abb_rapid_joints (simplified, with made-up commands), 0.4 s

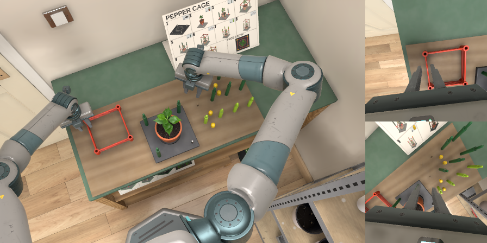R joints 74 67 -97 104 -102 70 -86, 529 -451 192, 1 0 -100, -82 -57 0, 38. L joints 74 0 -113 53 91 -62 48, 677 -21 81, 0 0 -100, -15 -99 0, 30. Torso joints 911. Base. Camera 114 -140 1428, 26 -16 -95, -54 -84 0
T_ROB_R: MoveAbsJ [74.4,67.4,-97.1,103.9,-102.0,70.4,-85.7], v10, fine, tool0;
T_ROB_R: g_MoveTo 38.4;
T_ROB_L: MoveAbsJ [74.4,0.2,-113.2,53.5,90.5,-62.1,47.8], v10, fine, tool0;
T_ROB_L: g_MoveTo 29.8;
Set_torso [911.2];
Set_base [0.0,0.0,0.0];

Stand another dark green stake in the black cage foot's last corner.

T_ROB_R: MoveAbsJ [73.4,73.4,-98.9,96.1,-98.3,65.7,-99.7], v300, fine, tool0;
T_ROB_L: MoveAbsJ [74.5,0.3,-113.2,53.5,90.5,-62.1,47.7], v10, fine, tool0;
Set_base [-0.1,0.0,0.0];
